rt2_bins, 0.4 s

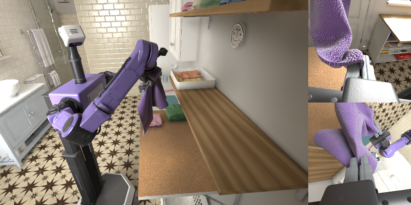R 489 -149 1392, -5 68 -73, -87 32 36, 7. L 407 41 1208, -9 -93 -35, -99 11 -2, 7. Base. Camera 597 -817 1647, -12 87 -47, 99 12 -3

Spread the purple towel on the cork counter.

0 127 128 110 126 163 87 238 127 139 152 151 122 136 243 128 128 128
